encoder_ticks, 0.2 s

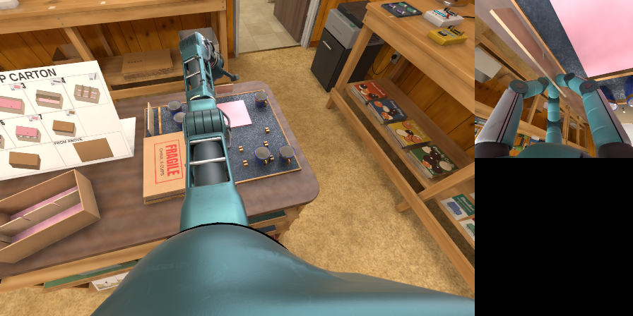R joints 3 67 40 -26 -69 -112, 781 -52 78, 34 17 -93, -48 88 -2, 1, tips 0 -8 152, 10 6 153, -6 3 152. Torso joints 435. Base. Camera 99 -16 598, 54 -12 -83, -23 -97 0
2080,2810,2501,1753,1266,769,1,0,-8,152,10,6,153,-6,3,152,435,0,0,2048

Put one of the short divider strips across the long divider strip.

2054,2754,2682,1753,1178,699,0,0,0,148,-4,-2,146,5,-3,146,435,0,0,2048
